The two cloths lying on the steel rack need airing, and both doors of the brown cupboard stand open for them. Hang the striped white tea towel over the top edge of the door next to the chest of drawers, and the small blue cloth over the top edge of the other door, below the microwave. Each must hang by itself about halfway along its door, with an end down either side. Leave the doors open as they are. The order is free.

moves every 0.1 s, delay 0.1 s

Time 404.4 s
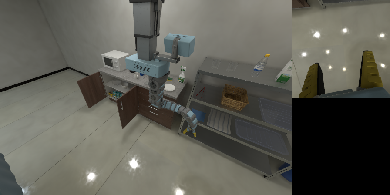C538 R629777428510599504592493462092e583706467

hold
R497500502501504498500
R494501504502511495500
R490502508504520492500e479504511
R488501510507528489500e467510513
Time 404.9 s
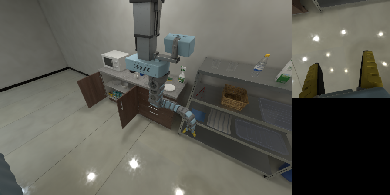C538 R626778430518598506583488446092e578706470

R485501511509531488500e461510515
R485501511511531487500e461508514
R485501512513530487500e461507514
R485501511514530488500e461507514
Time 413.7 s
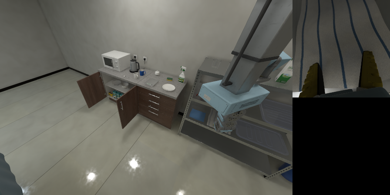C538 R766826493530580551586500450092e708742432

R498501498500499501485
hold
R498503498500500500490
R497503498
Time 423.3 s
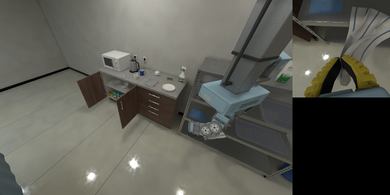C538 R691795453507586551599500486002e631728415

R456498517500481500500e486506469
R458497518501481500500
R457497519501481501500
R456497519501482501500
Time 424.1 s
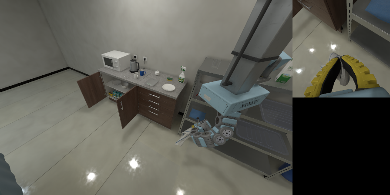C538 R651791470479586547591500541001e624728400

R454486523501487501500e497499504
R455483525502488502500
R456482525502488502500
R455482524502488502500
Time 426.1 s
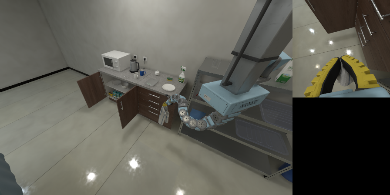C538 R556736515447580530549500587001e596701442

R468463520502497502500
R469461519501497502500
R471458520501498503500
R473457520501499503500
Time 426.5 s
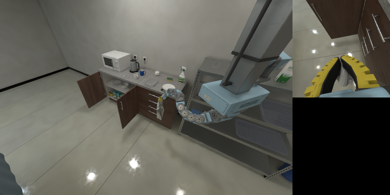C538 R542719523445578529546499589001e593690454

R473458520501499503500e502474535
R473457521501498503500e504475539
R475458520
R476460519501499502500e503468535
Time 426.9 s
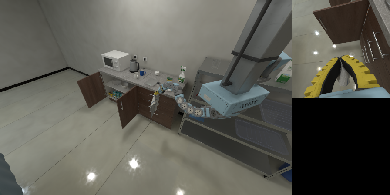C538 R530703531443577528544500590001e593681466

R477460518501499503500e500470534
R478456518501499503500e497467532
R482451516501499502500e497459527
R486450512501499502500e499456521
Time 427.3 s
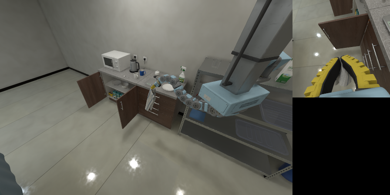C538 R518682538440575528542500591001e592661484

R491447508e497457515
R496446506
R497445505501500502500
R499448504
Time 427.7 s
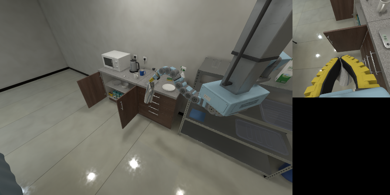C538 R515662541439574528542500591001e591645488

R498454502
R498459502
R499476501e496480500
R500491500e496498499
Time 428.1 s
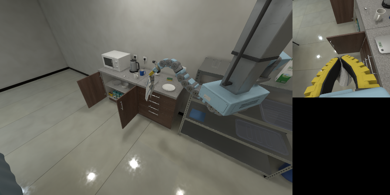C538 R514642542438573529542500591001e592623491

Re501500500
hold
hold
hold
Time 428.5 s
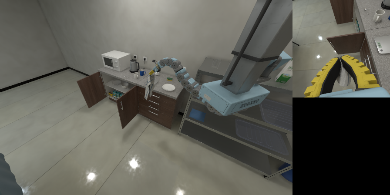C538 R514642541438573529542500591001e592623491

hold
B499501500
B497504500
B492510500
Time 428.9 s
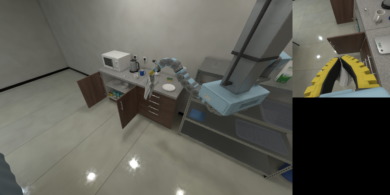C538 R514642542438573529542500591001e592623491

B487517500
B482524500
B477530500
B472535500
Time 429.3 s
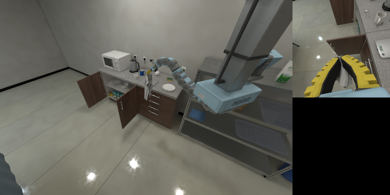C538 R505642547438573529542499591001e585623496

B469540500
B466545500
B463548500
B461550500
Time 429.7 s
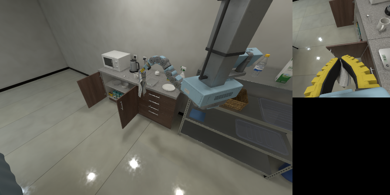C538 R485642560438573529542499591001e566623508

B459552500
B458554500
B458555500
B459554500
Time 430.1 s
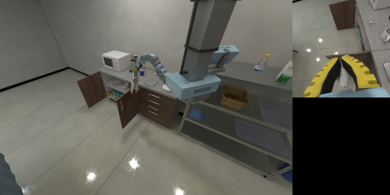C538 R460642576438573529542499591001e541623523

B460552500
B461549500
B463547500
B467544500
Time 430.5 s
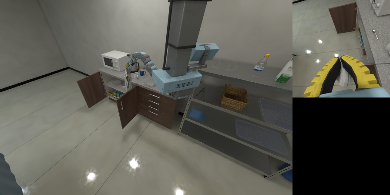C538 R432642593438573529542500591001e511623543

B470539500
B474533500
B478528500
B483523500
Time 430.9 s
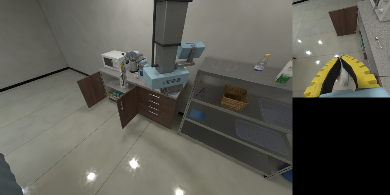C538 R416642604438573529542499591001e494623553

B488516500
B492509500
hold
hold
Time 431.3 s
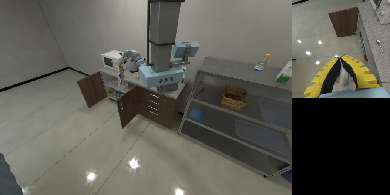C538 R411642607438573529542500591001e489623556

hold
hold
hold
hold
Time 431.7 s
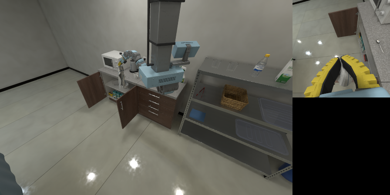C538 R411642607438573529542499591001e489623556

hold
hold
hold
hold
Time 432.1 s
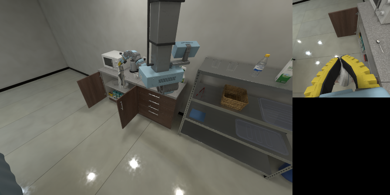C538 R411642607438573529542500591001e489623556

R501517500
R501536500500501500500
R502548500
R502551501
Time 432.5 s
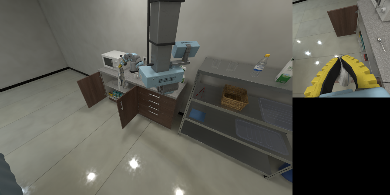C538 R411655607438573529542499591001e488636555

R503553501499501499500
R502554499499501499500
R501552500500501500500
R502553500
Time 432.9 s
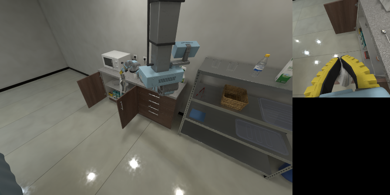C538 R412679607439574529544500590001e488657552

R503552499500501500500
R506551498500502499500
R514546491
R523538485500501500500e508541472
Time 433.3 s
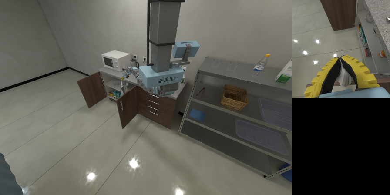C538 R416700605441575530545500589001e488675546

R529532481500502500500e507536466
R530525481500502500500
R530524480499502500500
R532526480
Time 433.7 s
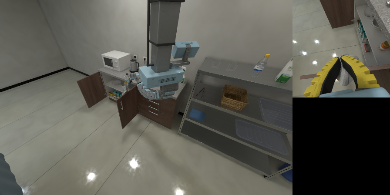C538 R427711598440574532547500588001e490687534

R533529479499501498500
R532530480499502498500e512530474
R530531481499502498500
R528534482499502498500
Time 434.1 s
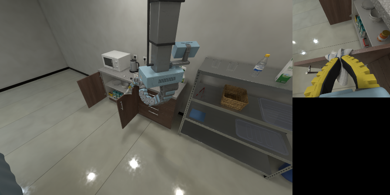C538 R442724589442574533550500587001e494701521

R524538484499501497500
R520540487499501497500
R515543490498501497500
R511545492498501497500e512523490
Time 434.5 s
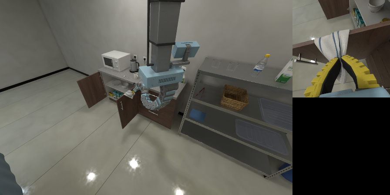C538 R453744581446577532551500586001e501715509

R506544497498501497500e512522494
R499543501499500497500
R492540505499499498500
R489536508
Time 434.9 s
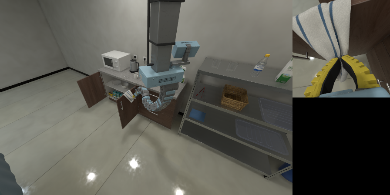C538 R453764582449581530551501586001e504723509

R486532510500499499500
R483527510500499498500
R483520511500499499500
R484515510
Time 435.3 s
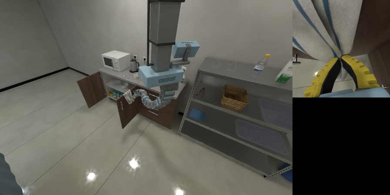C538 R446777586450582528550500587001e503724516

R490509508
R495503503500500500500
hold
hold
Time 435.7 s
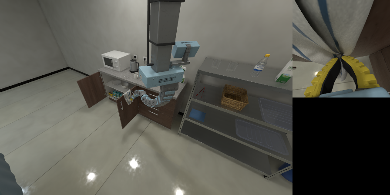C538 R443779588451582528550500587001e503724519

hold
R499500500500500500532
hold
hold
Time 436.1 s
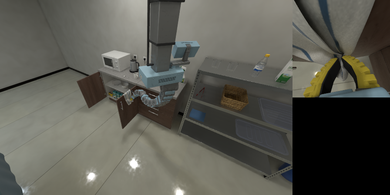C538 R443779588451582528550500587020e503724519

hold
hold
hold
R503500499500500500512
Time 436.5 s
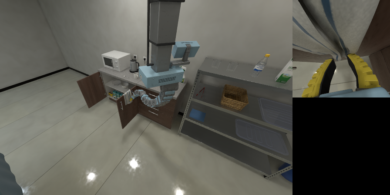C538 R443779588451582528550500587033e503724519

R510500495
R517501489500501501523
R521503485500502501500
R524504484500502500518
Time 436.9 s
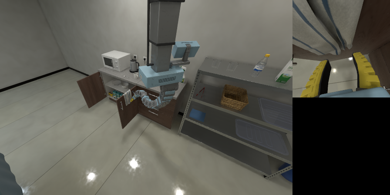C538 R450779584450581529551500586064e505727513

R526505483500502499500e512513477
R529505482500502499506
R533508479499503499500
R537510476499503498506
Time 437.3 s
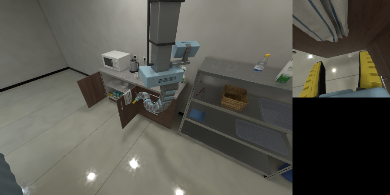C538 R461780577451582531553500585082e509731504

R539510475499503498500
R538511475499504498504e519512471
R535510478499504498500
R527508482
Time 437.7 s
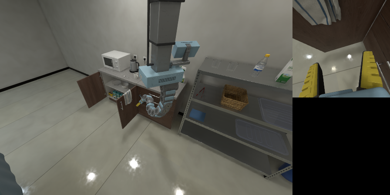C538 R477784566454583532558500582092e517736491

R514504491499501499500
hold
hold
hold
